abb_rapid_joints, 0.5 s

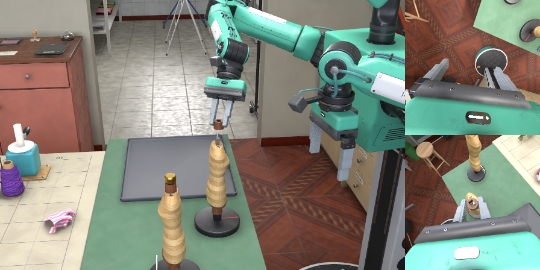R joints 111 32 -101 116 84 -48 36, 549 27 1159, 36 53 -77, 83 -56 0, 27. L joints 151 74 -127 117 113 -103 40, 431 417 1227, 0 0 -100, 0 -100 0, 110. Torso joints 682. Base. Camera 906 1200 1714, -23 -87 -44, -97 26 -1
T_ROB_R: MoveAbsJ [110.8,32.1,-100.9,116.5,83.7,-48.0,35.8], vmax, fine, tool0;
T_ROB_R: g_MoveTo 26.9;
T_ROB_L: MoveAbsJ [150.8,74.4,-126.9,116.6,112.9,-103.5,39.9], vmax, fine, tool0;
T_ROB_L: g_MoveTo 110.0;
Set_torso [681.6];
Set_base [0.0,0.0,0.0];

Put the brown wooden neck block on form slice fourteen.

T_ROB_R: MoveAbsJ [111.6,29.4,-101.0,115.9,79.7,-49.9,44.6], vmax, fine, tool0;
T_ROB_R: g_MoveTo 9.0;
Set_base [-0.1,0.0,0.0];
